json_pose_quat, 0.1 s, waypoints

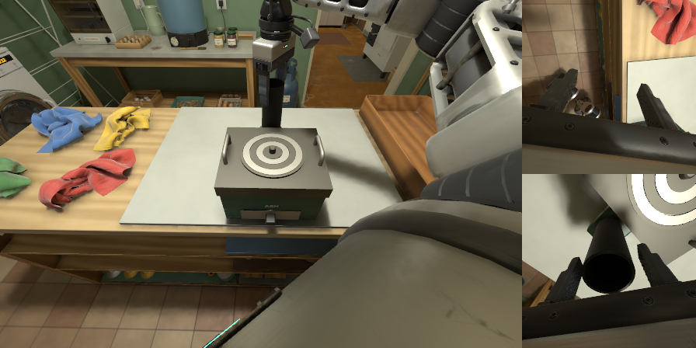R 477 -330 237, 0 0 -100, -42 91 0, 74. L 407 242 289, 26 0 -97, 62 -77 16, 81. Base. Head -34 50. Camera 104 -43 472, 53 -36 -77, -56 -83 0
{"right": {"position": [0.477, -0.330, 0.237], "rotation": [0.001, -0.215, 0.977, -0.001], "gripper": 0.074}, "left": {"position": [0.407, 0.242, 0.289], "rotation": [0.044, 0.932, 0.339, 0.121], "gripper": 0.081}, "base": [0.000, 0.000, 0.000], "head": [-0.591, 0.871]}

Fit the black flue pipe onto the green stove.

{"right": {"position": [0.478, -0.330, 0.256], "rotation": [0.003, -0.215, 0.977, -0.002]}, "left": {"position": [0.406, 0.241, 0.289], "rotation": [0.042, 0.933, 0.337, 0.119]}, "head": [-0.576, 0.871]}
